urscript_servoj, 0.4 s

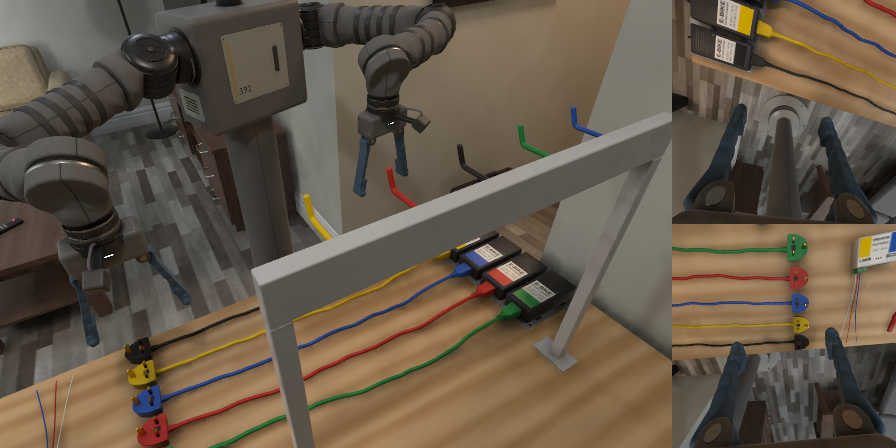R joints 51 75 -40 96 127 -128 74, 465 -531 179, 0 0 -100, -21 -98 0, 124. L joints 93 19 -91 97 129 -110 105, 498 14 189, 0 0 -100, -13 -99 0, 113. Camera 995 -589 659, -59 54 -60, 70 71 -5
servoj([0.8870, 1.3101, -0.7032, 1.6762, 2.2244, -2.2352, 1.2875]) # right
rq_move(0) # right
servoj([1.6271, 0.3346, -1.5807, 1.6863, 2.2433, -1.9158, 1.8358]) # left
rq_move(23) # left

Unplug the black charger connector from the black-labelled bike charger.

servoj([1.6189, 0.3769, -1.6950, 1.5714, 2.1569, -1.7619, 2.2669]) # left
rq_move(173) # left
